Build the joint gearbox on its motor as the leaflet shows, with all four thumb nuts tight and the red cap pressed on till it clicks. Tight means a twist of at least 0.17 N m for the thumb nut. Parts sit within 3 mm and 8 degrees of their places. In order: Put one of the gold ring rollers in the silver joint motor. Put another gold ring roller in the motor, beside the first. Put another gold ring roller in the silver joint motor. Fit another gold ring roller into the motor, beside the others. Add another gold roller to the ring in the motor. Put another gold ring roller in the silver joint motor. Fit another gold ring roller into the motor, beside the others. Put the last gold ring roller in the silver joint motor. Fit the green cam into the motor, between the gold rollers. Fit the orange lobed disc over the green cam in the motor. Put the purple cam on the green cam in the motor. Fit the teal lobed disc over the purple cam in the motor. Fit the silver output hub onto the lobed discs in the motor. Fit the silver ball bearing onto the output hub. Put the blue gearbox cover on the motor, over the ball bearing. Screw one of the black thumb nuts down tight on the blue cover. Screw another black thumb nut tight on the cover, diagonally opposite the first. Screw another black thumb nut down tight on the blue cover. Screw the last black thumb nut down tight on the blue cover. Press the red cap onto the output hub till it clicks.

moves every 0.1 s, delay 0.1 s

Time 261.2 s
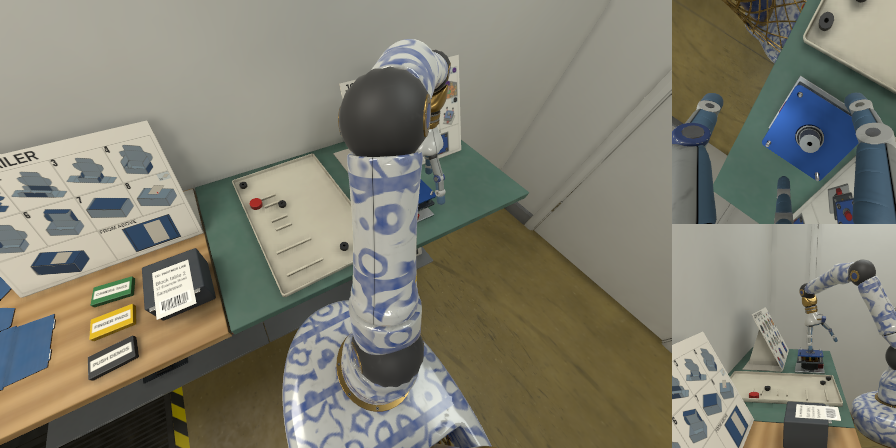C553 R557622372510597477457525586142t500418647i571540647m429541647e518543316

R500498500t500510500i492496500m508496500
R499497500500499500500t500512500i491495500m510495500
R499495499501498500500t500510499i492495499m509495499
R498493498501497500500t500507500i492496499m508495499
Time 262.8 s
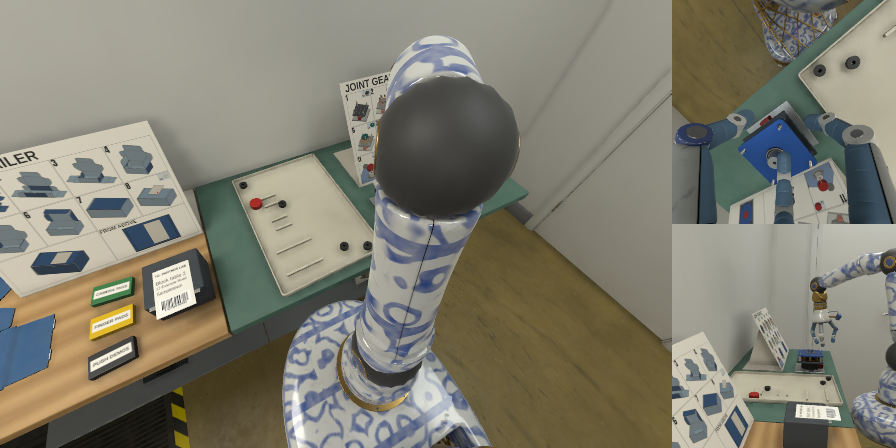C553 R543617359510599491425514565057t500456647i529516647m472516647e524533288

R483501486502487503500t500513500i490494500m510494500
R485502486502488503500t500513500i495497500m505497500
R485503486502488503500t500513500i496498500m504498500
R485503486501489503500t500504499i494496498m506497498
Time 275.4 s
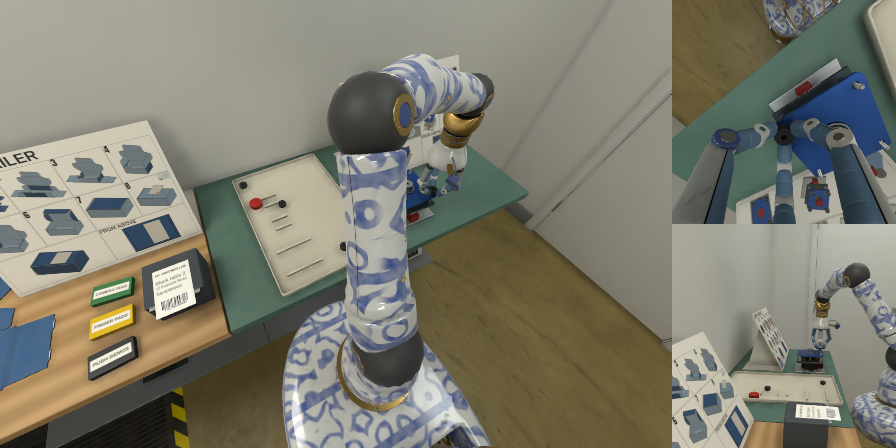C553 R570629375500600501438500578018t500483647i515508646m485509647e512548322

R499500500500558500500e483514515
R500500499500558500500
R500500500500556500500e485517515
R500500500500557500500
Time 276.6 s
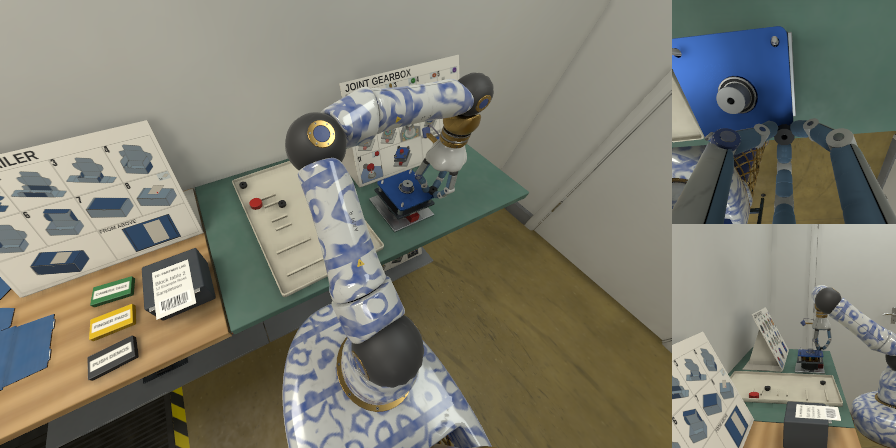C553 R570629375500600500593500463018t500483647i516508646m485509647e496572341

R500500500500557500500e497521512
R500500499500558500500
R500500500500558500500e499521511
R500500499500557500500e500512507
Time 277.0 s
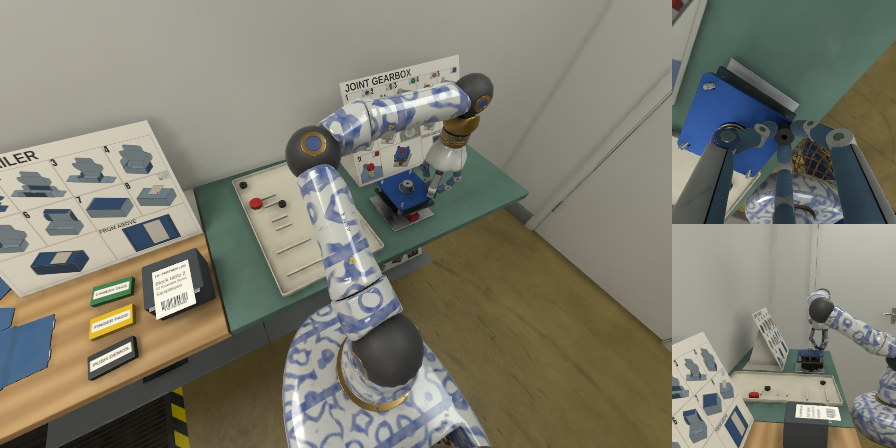C553 R570629375500600500532500405018t500483647i516508646m486509647e495581345

R500500500500558500500i488496494m509492495
R500500500500558500500e500506503
R500500500500558500500e500501500
R500499499500555500500
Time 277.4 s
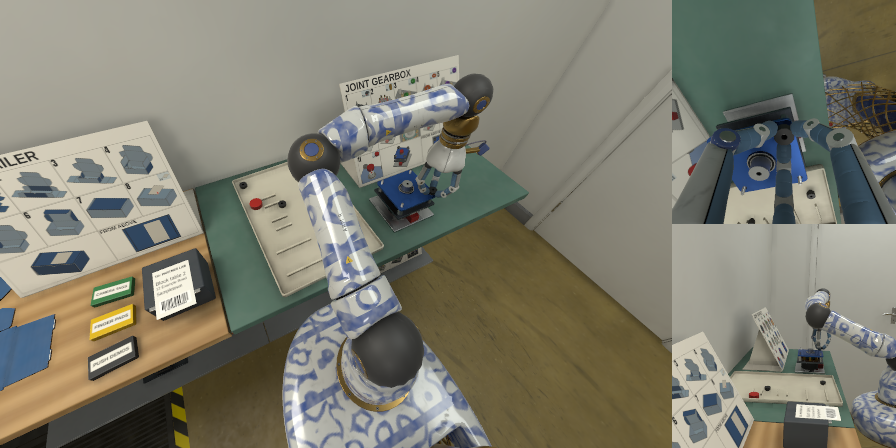C553 R569630375500600500458500409018t500483647i515508646m485508647e495583347

R500499500500542500500
R499500500500528500500
R499500500500514500500
hold
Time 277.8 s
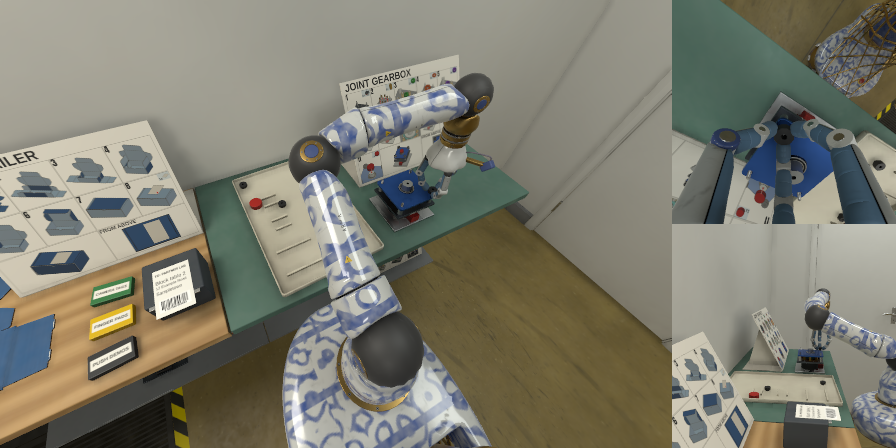C553 R569629375500600500410501456018t500483647i515509646m485508647e495585348

hold
R500500500500497500500t500507497i492496496m508495496
R500500500500493500500t500502499i497499499m503498499
R500500500500486500500t500499500i501500500m499500500e500498499
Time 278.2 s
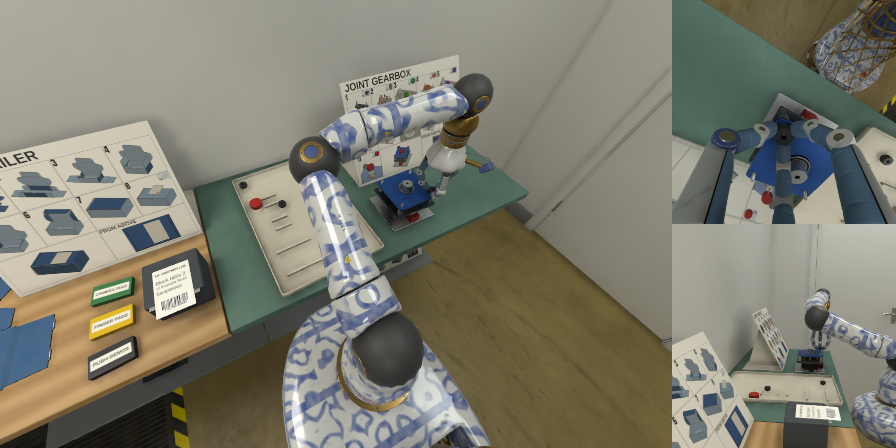C553 R570629375500600500411501455019t500483647i515509646m485508647e495585348

R500500500500478500500t500499500i501501500m499501500
R500500500500464500500t500498500i502501500m499501500
R500500499500452500500t500498500i502501500m498502500e500486493
R500500500500447500500t500497500i503501500m497502500
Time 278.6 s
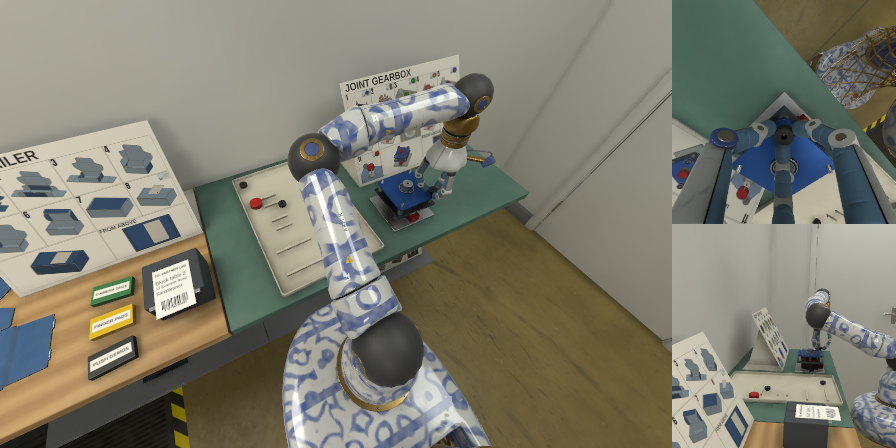C553 R570629375500600500431500428023t500480647i516510646m483508647e495582346

R500500500500446500500i502500500
R500499500500446500500i501500500m499502500e502482490
R500499500500445500500
R500500500500445500500e503482489
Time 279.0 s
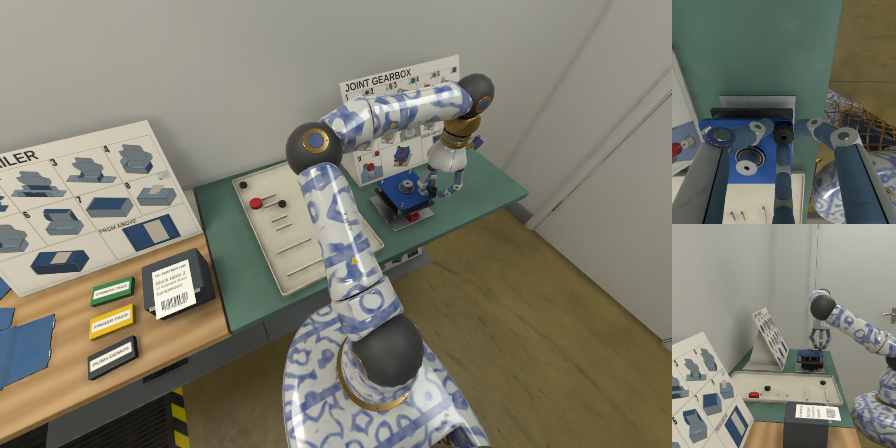C553 R570629375500600500515500401028t500478647i519511646m480511647e496572341

R500500499500446500500i501500500
R500499500500446500500
R500499500500446500500e506481487
R500500500500446500500
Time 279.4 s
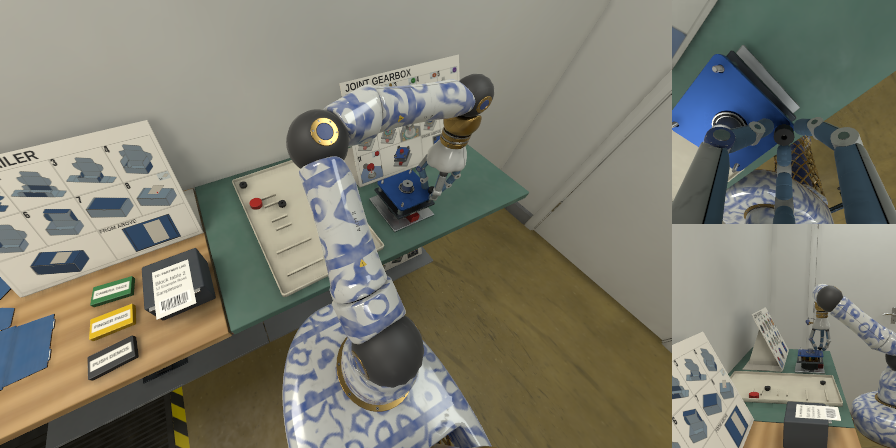C553 R570630375500600500583500444029t500477647i519511646m481511647e499564336

R500500500500446500500
R500499500500446500500e510482486
R500499500501447500500
R500500500500447500500e512484486
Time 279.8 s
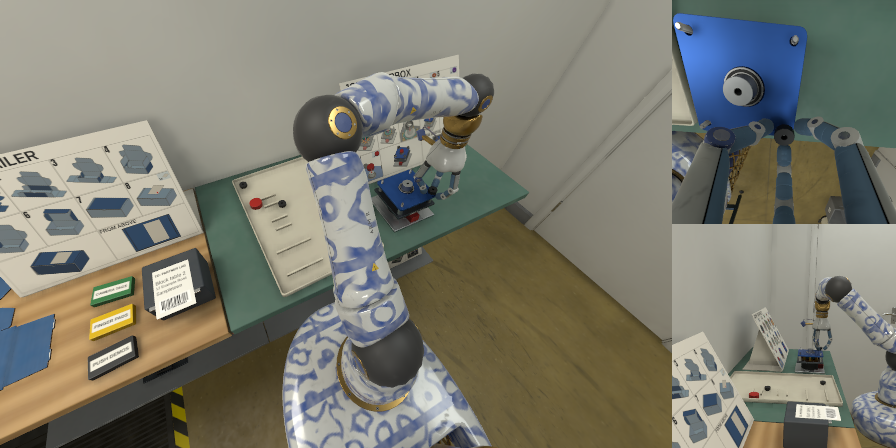C553 R570630375500600500597500523029t500477647i520511646m481511647e504555329

R501499499500446500500
R500499500500445500500e514485487
R500499500500446500500
R500500501500447500500
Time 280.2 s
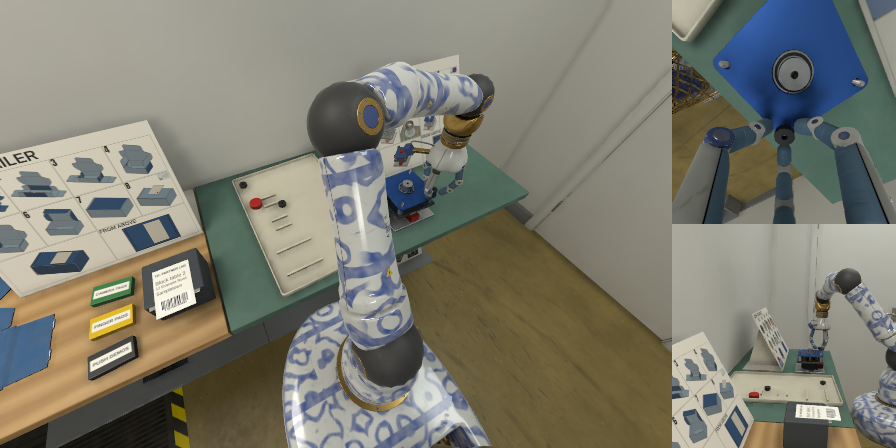C553 R570630375500600500549500587029t500477647i520511646m481511647e510549323

R500500500500447500500e514490488
R500499500500446500500
R499500500500446500500
R500500500500446500500e512493491
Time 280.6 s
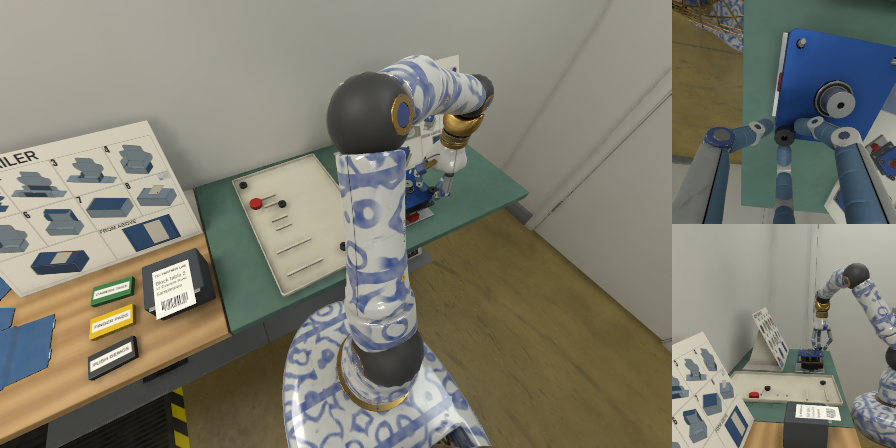C553 R570630375500600500480500598029t500477647i520511646m481511647e515546319

R500500500500446500500
R500499500500446500500
R500499499500446500500
R500500500500446500500e509497494
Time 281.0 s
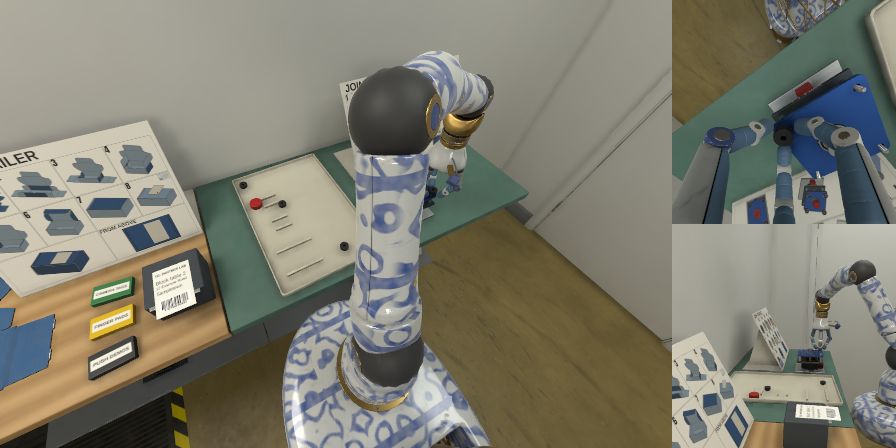C553 R570630375500600500410500543029t500477647i520511646m481511647e522542314

R500500500500446500500
R500500500500446500500
R501500500500449500500
R500500500500459500500
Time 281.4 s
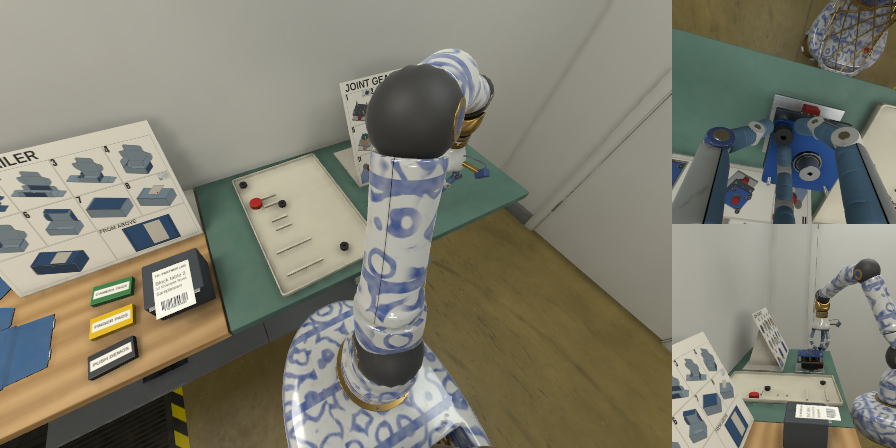C553 R570630375500600500407500463029t500477647i520511646m481511647e526541312

R500500500500472500500
R500499499500486500500
hold
hold
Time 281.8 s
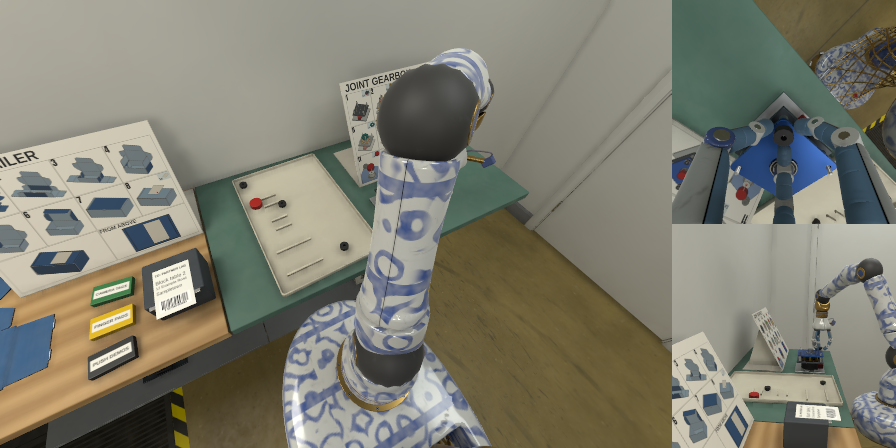C553 R570630375501600500426500433029t500477647i520511646m481511647e528541311

hold
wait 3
R500500500500503500500t500506499i496498500m505497499
R500500500500507500500
R500500500500514500500t500506500i496498500m505497500e495501503
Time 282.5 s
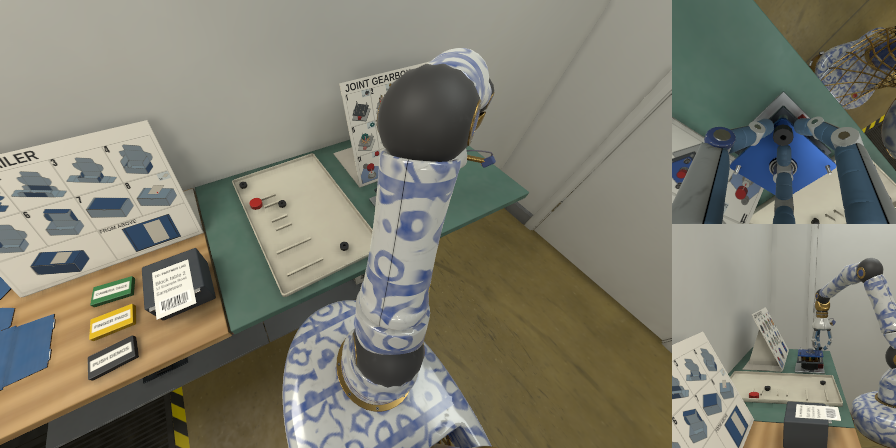C553 R570630375500600500424500434027t500479647i519510646m481511647e527541311

R500500500500522500500t500499500i496498500m500499500
R500500500500535500500i495498500m499500500
R500500500500547500500t500505498i497499498m504497498
R499500500500552500500t500509497i493497496m509494496
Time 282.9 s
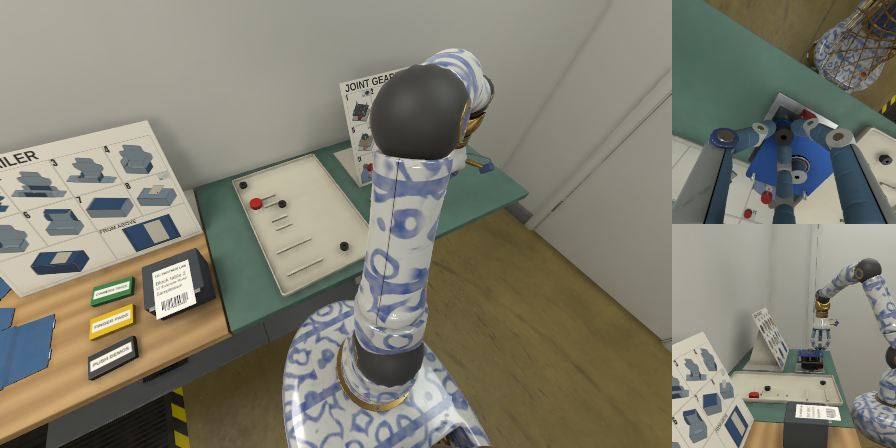C553 R570630375500600500406500465022t500480647i516508647m483510647e525541313

R500500501500554500500t500511496i489495494m513492494e489503506
R500500500500554500500
R499500500500554500500
R500500500500554500500e487506508
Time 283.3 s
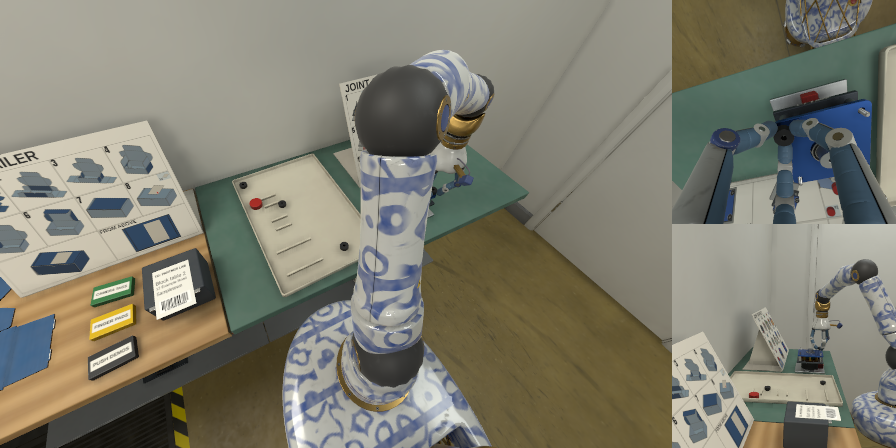C553 R570630375500600501414500552019t500483647i515507646m485510647e520543315

R500500500500554500500i489496495
R500500500500554500500
R500500500500553500500e485508512
R500500500500553500500
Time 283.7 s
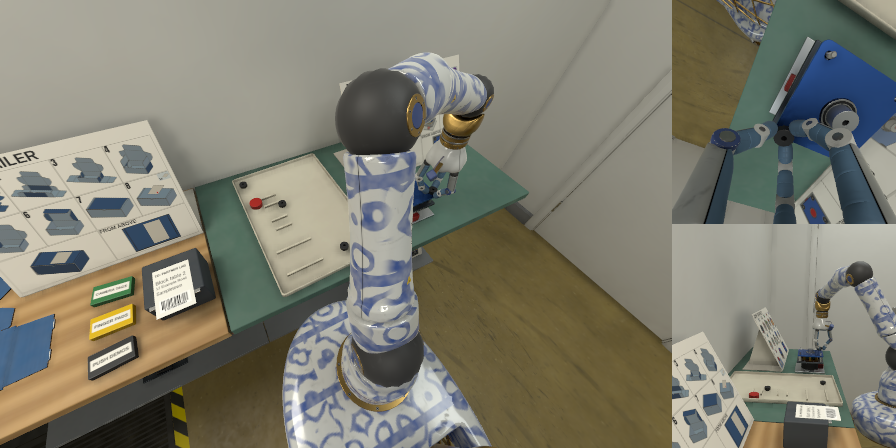C553 R570630375500600501479499598019t500483647i515507646m485511647e514546320

R500500500500554500500i488497495m511490494
R501500500500554500500e485513513
R500500500500553500500
R500500500500554500500
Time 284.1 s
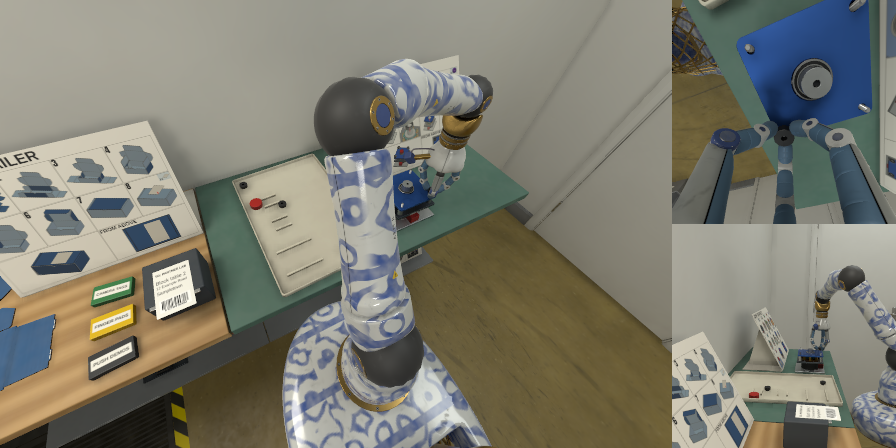C553 R570630375501600500557499582019t500483647i515507646m485510647e508551325

R501500499500554500500e486517515
R501500499500554500500
R500500499500554500500i489496495e487518515
R500500499500554500500
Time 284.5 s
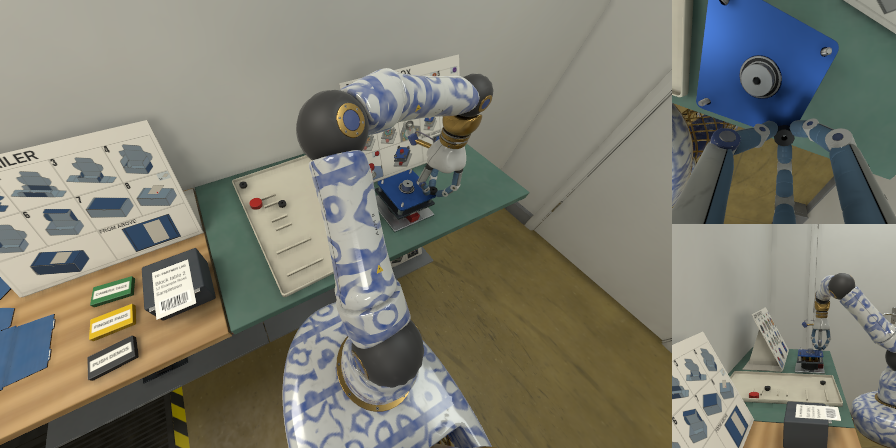C553 R570630375500600500599500514018t500483647i515508647m485510647e502558331

R500500499500553500500e489519515
R500500499500553500500
R500500499500553500500
R500500499500554500500e493521513
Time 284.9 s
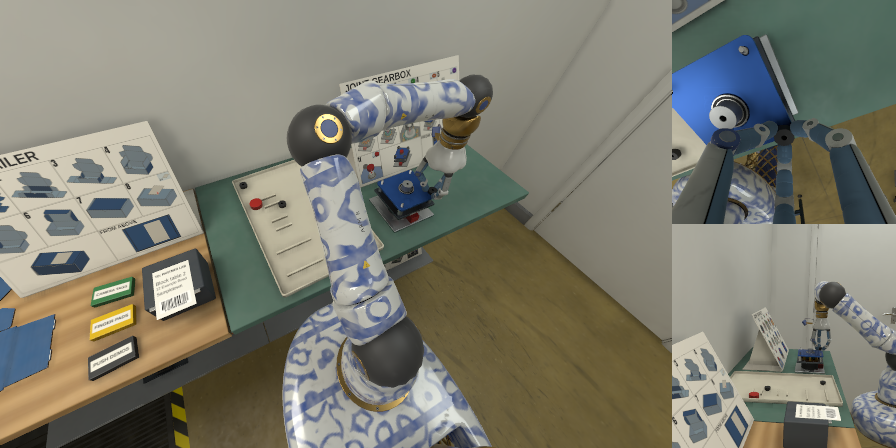C553 R570630375500600500578500438018t500483647i515508647m485510647e498567337

R500500499500554500500i488496494m512493493
R500500499500553500500e495521512
R500500499500554500500
R500500499500554500500
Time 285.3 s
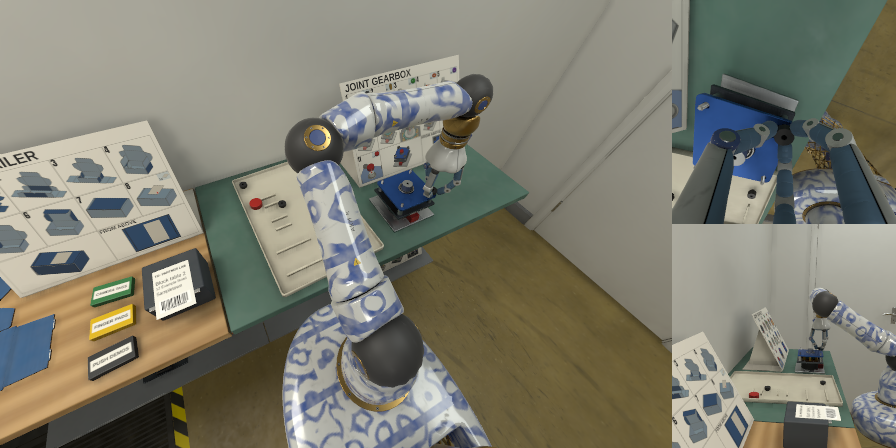C553 R570630375500600500509500400018t500483647i515508646m486510647e495575343

R500500499500554500500i489496495m511492494e498519510
R499500499500554500500
R499500500500551500500e500518509
R500500500500540501500
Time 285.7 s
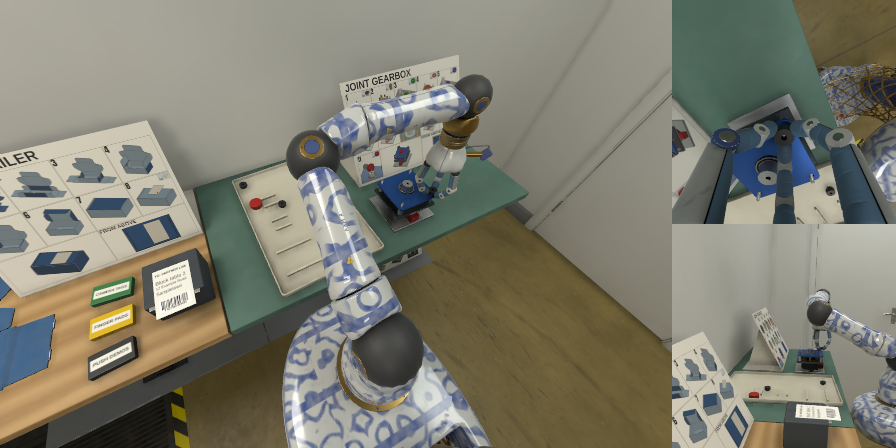C553 R570630375501600500434501425018t500483647i515508646m486509647e495583347

R500500500500528501500
R499500499500515500500
R499500500
hold
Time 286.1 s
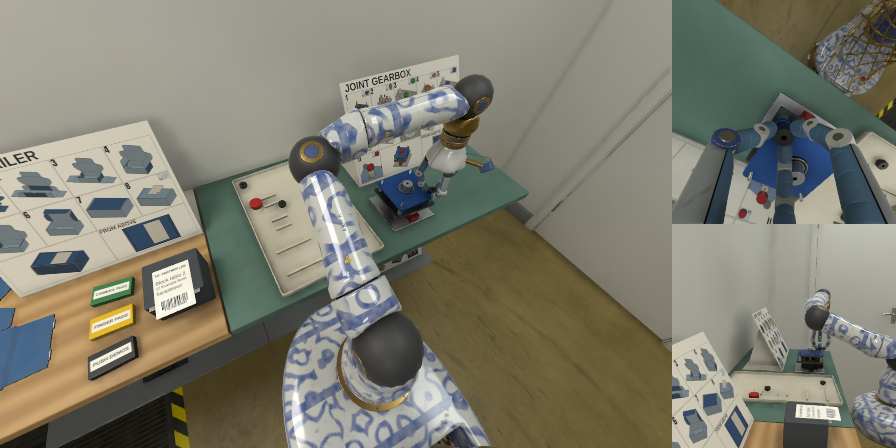C553 R569630375501600500411501454018t500482647i515507646m485509647e495585348

hold
R500500500500496500500t500505498i494498498m506497497
R500500500500492500500t500499500i499500500m501500500
R499500500500486500500i501500500m499500500e500498499
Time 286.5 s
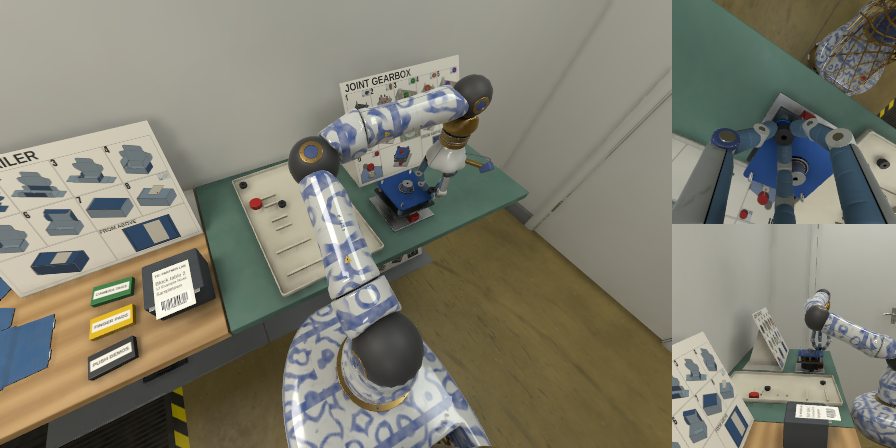C553 R570630375501600500413501450019t500482647i515508647m485510647e495585347

R499500500500478500500t500498500i502501500m499501500
R500500500500465500500t500498500m498502500
R500500500500452500500t500498500i502501500m498502500e501485493
R500500500500447500500t500497500i503501500m497502500
